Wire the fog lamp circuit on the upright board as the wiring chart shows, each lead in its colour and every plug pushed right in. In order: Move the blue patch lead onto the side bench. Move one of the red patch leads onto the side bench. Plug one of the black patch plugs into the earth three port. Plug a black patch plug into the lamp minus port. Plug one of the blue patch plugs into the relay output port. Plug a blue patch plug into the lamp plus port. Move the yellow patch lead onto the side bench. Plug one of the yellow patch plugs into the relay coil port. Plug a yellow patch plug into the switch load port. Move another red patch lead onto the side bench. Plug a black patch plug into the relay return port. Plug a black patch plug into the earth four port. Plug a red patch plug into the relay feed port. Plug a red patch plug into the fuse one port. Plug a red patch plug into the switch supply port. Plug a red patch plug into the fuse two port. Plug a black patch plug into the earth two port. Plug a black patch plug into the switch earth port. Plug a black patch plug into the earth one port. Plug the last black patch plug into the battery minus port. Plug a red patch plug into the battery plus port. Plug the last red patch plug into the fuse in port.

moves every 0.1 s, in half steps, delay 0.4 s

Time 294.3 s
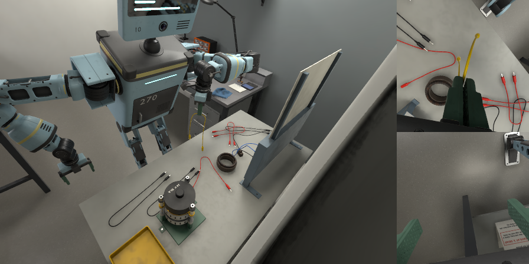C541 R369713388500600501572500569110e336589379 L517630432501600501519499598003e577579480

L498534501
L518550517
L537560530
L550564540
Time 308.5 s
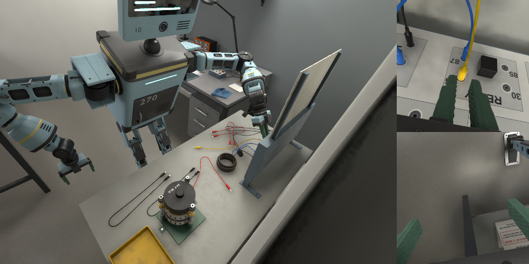C541 R369713388500600501572500569110e335589380 L608655428539583460571500570017e581593525

hold
hold
hold
L476512504500520500505
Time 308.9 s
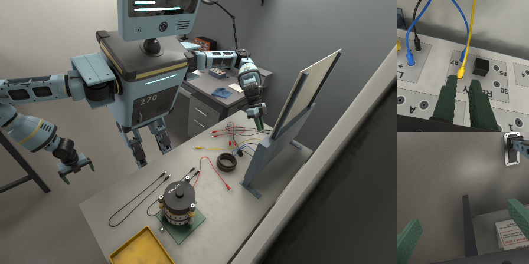C541 R369713388500600501572500569110e335589380 L602649434539583460571500570017e579592532

L451524506500540500500e489502531
L439530508499550498500
L437530507499556498500
L434534510500556500500
L436532509500556500500
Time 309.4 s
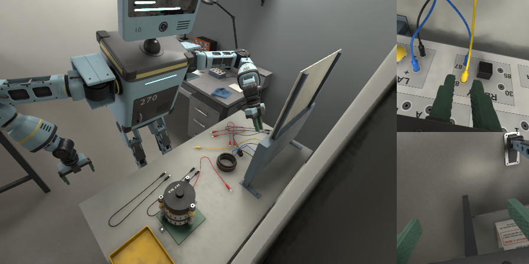C541 R369713388500600501572500569110e335589380 L599651434535583457578500562022e579592533

L435530507500556500500
L435532507500556500500
L435532507499556498500
L435532507499556498500
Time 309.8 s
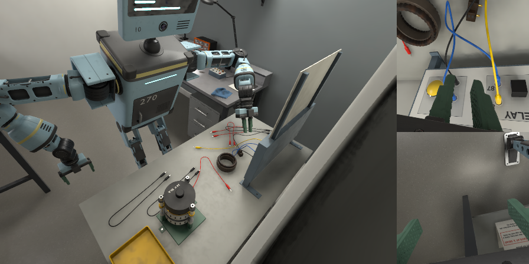C541 R369713388500600501572500569110e336589379 L585658436515583446597500526022e576594540

L434532505500556500500e509500482
L435534507500556500500
L435532507499558498500
L433532508501558497500
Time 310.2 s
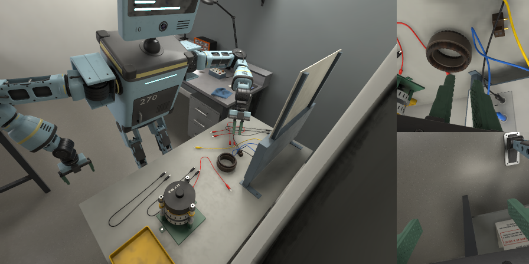C541 R369713388500600501572500569110e336589379 L571665438491583445599500484022e575596542

L433532508502556499500
L435534507500556500500
L435534507499556498500
L433532508499556498500e513514439
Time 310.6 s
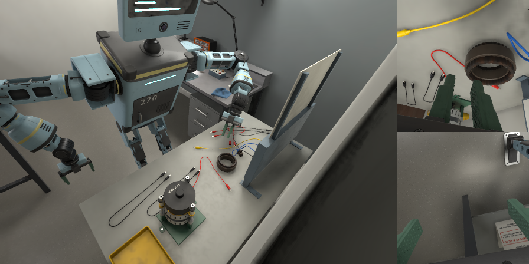C541 R369712388500600501572500569110e335589380 L556672439469583454583500444022e577597538

L432532506500556500500
L435532507502556499500
L435534507502554499500
L441534507500550500500
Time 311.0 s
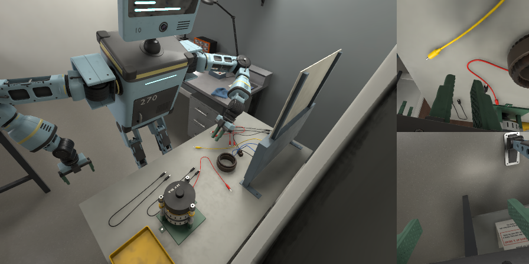C541 R369713388500600501572500569110e335589380 L541679441453583470552499415022e580601528

L458544506500538500500e499522441
L473548503499522498500
L487532500499510498500
hold
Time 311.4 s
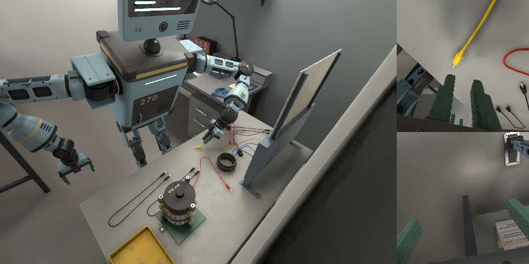C541 R369713388500600501572500569110e335589380 L527686443445583493513500401022e582605514

hold
hold
L500500500
L500502500
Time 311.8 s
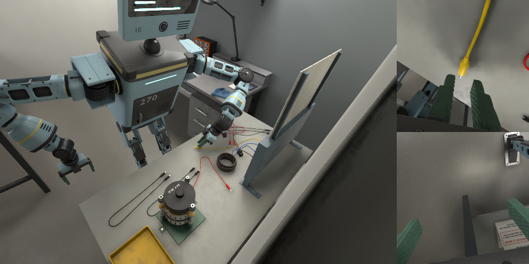C541 R369713388500600501572500569110e336589380 L522694443444583501498500400022e582610504

L501508504501498502500
L501516504501496502500
L501524502
L501528502
L500524500
L500518500
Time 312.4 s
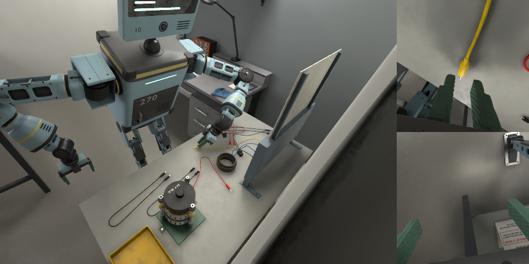C541 R369713388500600501572500569110e335589380 L522694444444583501499500400022e581610504

L500510500
hold
L500506500500500500478
hold
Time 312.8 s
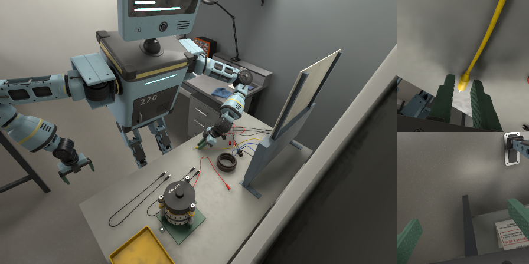C541 R369713388500600501572500569110e336589380 L522700444444583500500500400022e581613504

hold
hold
hold
hold
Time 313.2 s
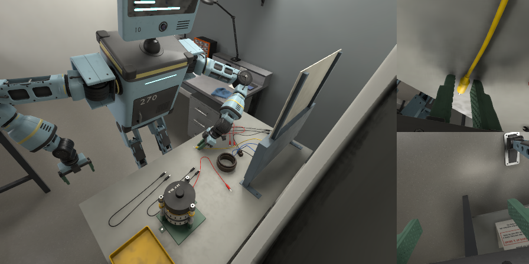C541 R369713388500600501572500569110e336589380 L522700444443582501500501400015e581614504

hold
L503468497499488498500
L505434496500476500500e509458539
L509426497498462501500e508454554
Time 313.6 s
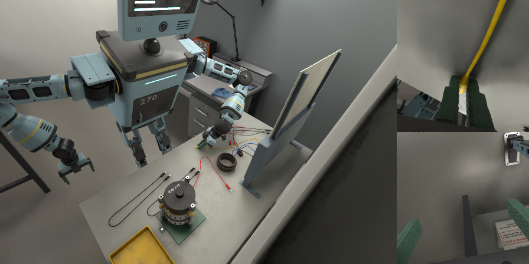C541 R369713388500600501572500569110e336589380 L522700444444583501500501400010e581614504

L515438499499452503500e501466565
L520432497501448502500e497468573
L527420493501446502500e493462572
L531422492501446502500e490462565
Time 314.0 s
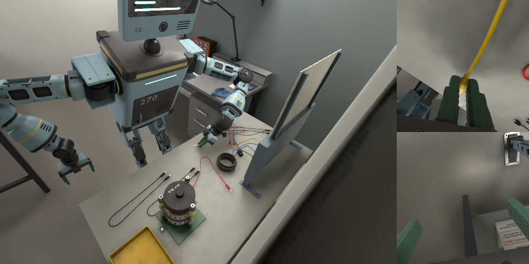C541 R369713388500600501572500569110e335589380 L523693443444583495509500400010e582610508

L537428492501446502500
L541450490500446500500
L545470489498448501500
L549480488499448503500
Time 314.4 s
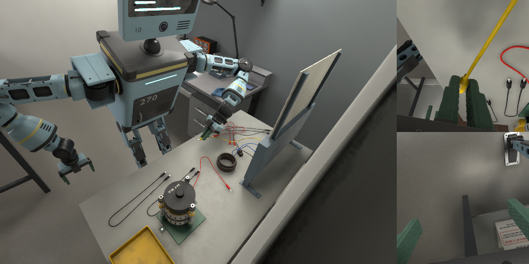C541 R369712388500600501572500569110e335589380 L527678443450583474546500411010e581602523

L552480486501446502500
L556480485500446500500
L559480486500446500500
L563478485501446502500
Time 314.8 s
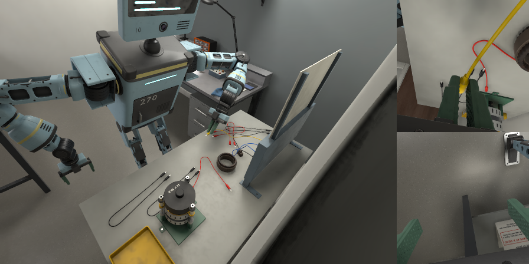C541 R369713388500600501572500569110e335589380 L536667440465583457577499436010e578597534

L566476484501446502500e501490496
L572476482502446499500e505490490
L574476481502446499500e508492485
L574476481501446502500e509492476
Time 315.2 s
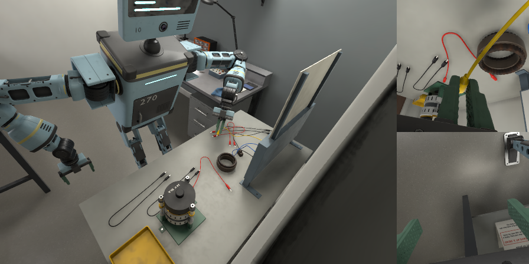C541 R369713388500600501572500569110e335589380 L549662437485583446596500472010e576597539

L580472479500444500500e511490471
L581470479500446500500e512490466
L585470476500446500500e514488459
L586472473500450500500e514488453
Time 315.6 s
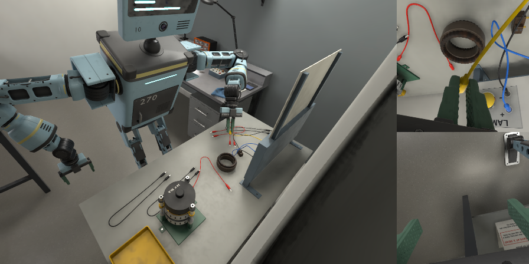C541 R369713388500600501572500569110e335589380 L564657434507583445599500513010e577595538

L585472469500456500500e513488445
L571482466500470500500e511490450
L552492466500486500500
L528496478
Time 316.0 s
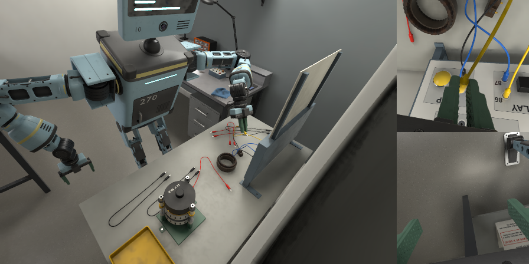C541 R369713388500600501572500569110e336589379 L582651429529583452586500551010e580593530

L508502493
hold
hold
hold
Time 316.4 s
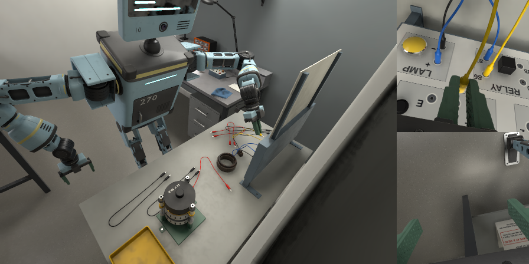C541 R369712388500600501572500569110e335589380 L597647421539583460572500570010e582591520

L500500500
L503498497
L514496485
L523494475
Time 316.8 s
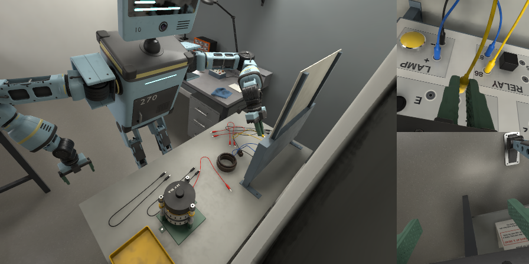C541 R369713388500600501572500569110e336589380 L598647421539583460572500570010e582591519

L518496479
L511498488
L508500491
L508500493
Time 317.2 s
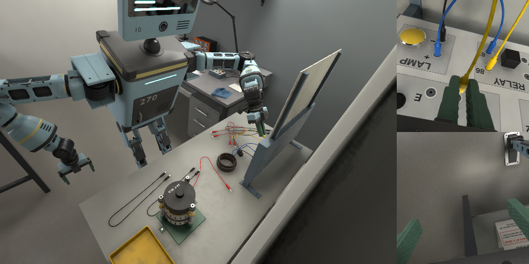C541 R369713388500600501572500569110e336589380 L600646418539583460572500570010e582591518

L506500494
hold
L503500497499498498500
hold
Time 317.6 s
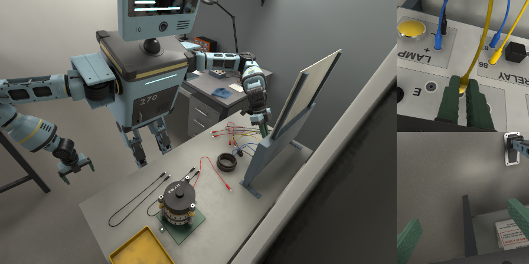C541 R369713388500600501572500569110e336589379 L603646416539583461572500570010e583591514

hold
hold
L506500494
L508500493
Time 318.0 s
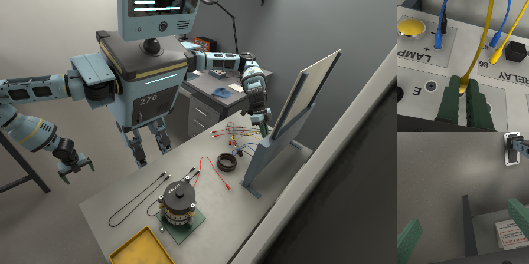C541 R369713388500600501572500569110e335589380 L603646416539583461571499570010e583591514

L506500494
hold
hold
L509500490
L516500484
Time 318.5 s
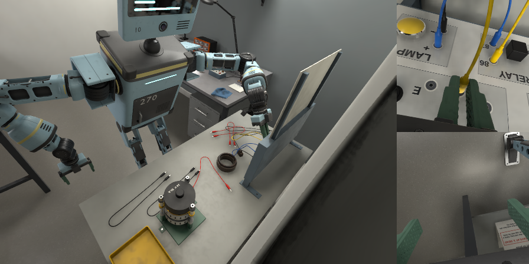C541 R369713388500600501572500569110e336589380 L603646415539583461571499570010e583591513

L521500480
L524500477
L521500480
L520500483
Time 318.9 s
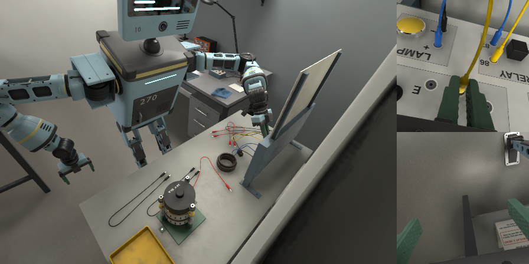C541 R369713388500600500572500569110e336589380 L604646415539584461571499570010e583591513

L513500489
L508500493
L506500494e499494504
hold
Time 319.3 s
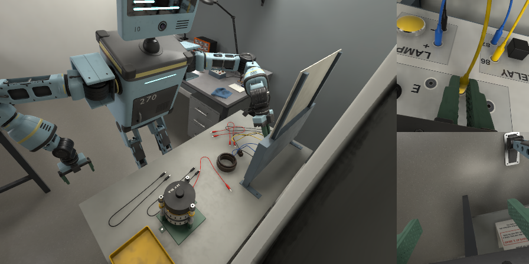C541 R369713388500600500572500569110e336589379 L605646414538585463571499570010e583591511

hold
hold
L501502497500500500500
hold
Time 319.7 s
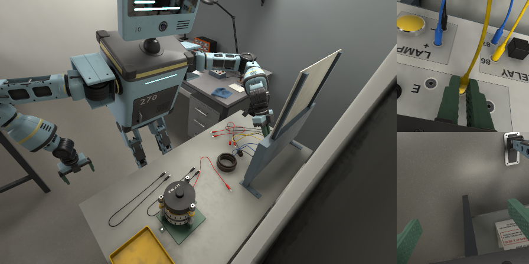C541 R369712388500600501572500569110e335589380 L605646414539584462571499570010e583590511

hold
hold
L500500500
hold
hold
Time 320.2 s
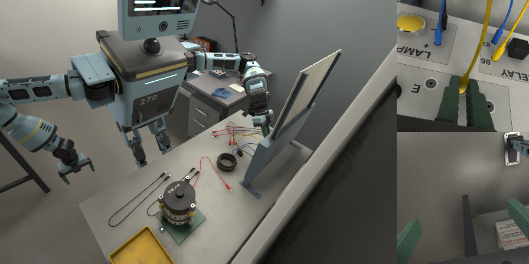C541 R369713388500600501572500569110e336589379 L605646414539584462571499570010e583590511

hold
L500500500500500500510
L500500500500500500507
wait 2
L497494503
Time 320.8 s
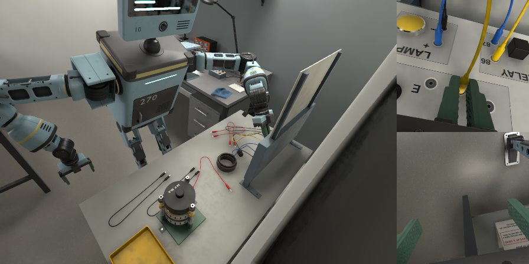C541 R369713388500600501572500569110e335589379 L605646414539584462571499570010e583590512

L487474513500504500500
L476458523503506501508
L465466535509512508500
L459486541515520512500
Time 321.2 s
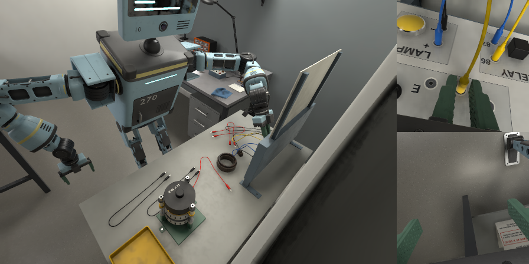C541 R369713388500600501572500569110e335589379 L605646414539584462571499570017e583590512

L463498540517522513500
L469500532518522515500
L474500524520522514500
L481500519519522513500
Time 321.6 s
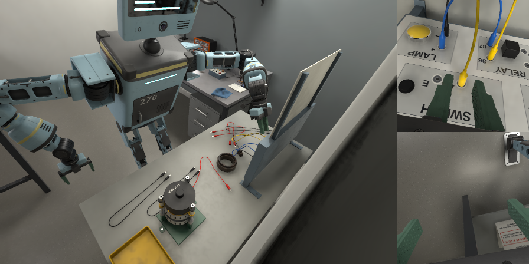C541 R369713388500600501572500569110e335589380 L599639420533587463576499565025e582588516

L486500515518520511500e501488489
L489500512515516508500e501486483
L494500506510508505500
hold
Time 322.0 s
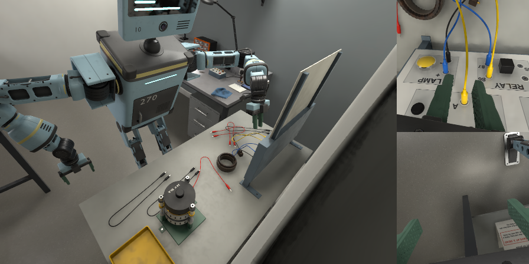C541 R369713388500600501572500569110e336589379 L592639426518594471586499551025e582587520

L500502500500500500500
hold
L500500500
B500504500
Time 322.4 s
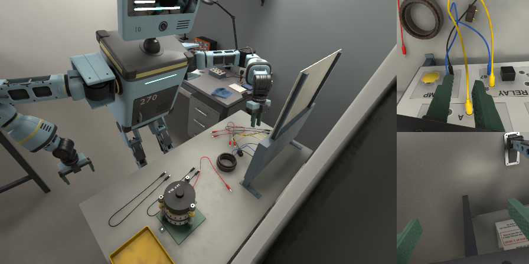C541 R369713388500600501572500569110e335589379 L590639428510597479590500543025e582584518

B500510500
B500517500
B500522500
B500527500
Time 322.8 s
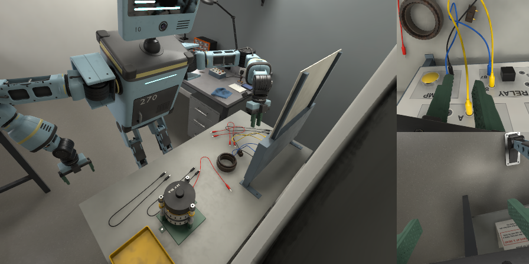C541 R369713388500600501572500569110e336589379 L590639429511597479590500543025e582585518

B499531500
B499533500
B499534500
B500534500
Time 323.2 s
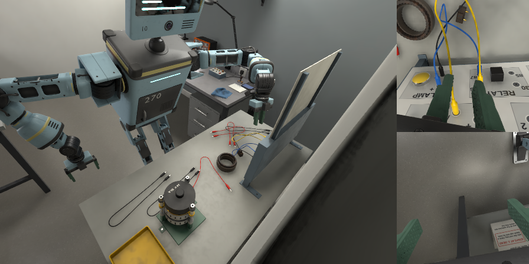C541 R375713393500600501572500569110e340589384 L596639434511597478590500543025e586585522

B500533500
B499530501
B499526501
B500521500
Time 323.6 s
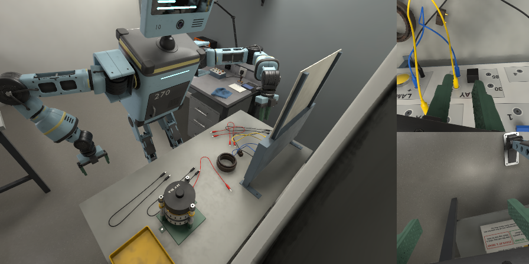C541 R385713404500600501572500569110e350589394 L606639444511597478590500543025e596585532

B500515500
B500508500
hold
hold
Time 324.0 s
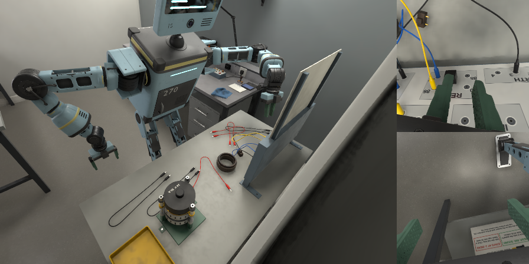C541 R394712413500600500572500570110e360589403 L615639454511597478590500543025e606585542

hold
hold
hold
L486524526503500501500
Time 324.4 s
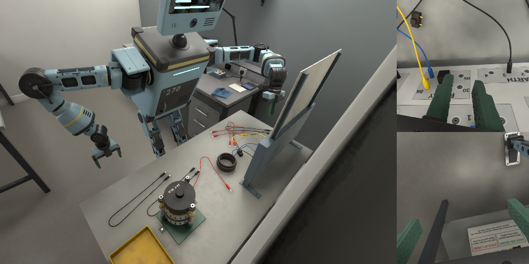C541 R396712415500600501572500570110e363589406 L617639456511597478590500543025e609585545

L469548553505500503500
L462562570508500504500
L462566574508500506500
L460570575510500505500
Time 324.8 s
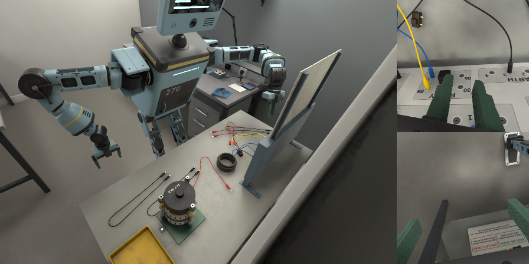C541 R396713414500600501572500570110e362589406 L617640456511597479590500543025e609585545

L459568573510500505500
L459568573508500504500e483516548
L458568575508500504500
L460566575508500506500
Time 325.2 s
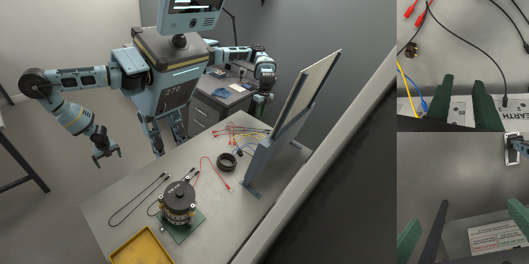C541 R396713414500600501572500570110e363589406 L609653471508598484590500543025e607590555

L460568575510500505500
L459568573510500505500
L459568573508500504500
L462568570508500504500
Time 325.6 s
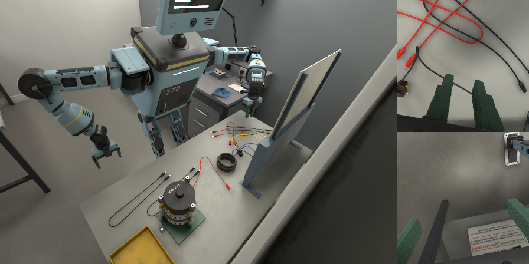C541 R396713414500600501572500569110e363589406 L600668487505599490590500543025e603594566

L467566560508500504500
L479560539505500503500
L490550520
L496530508
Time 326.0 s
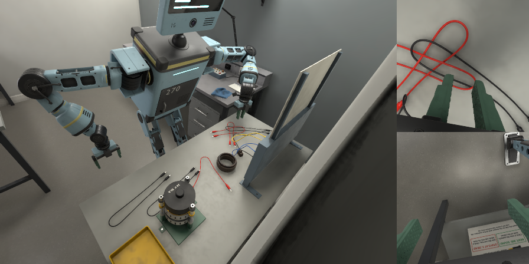C541 R396713414500600501572500570110e363589406 L591683503502600497590500543025e598598575

L499510503
hold
hold
hold
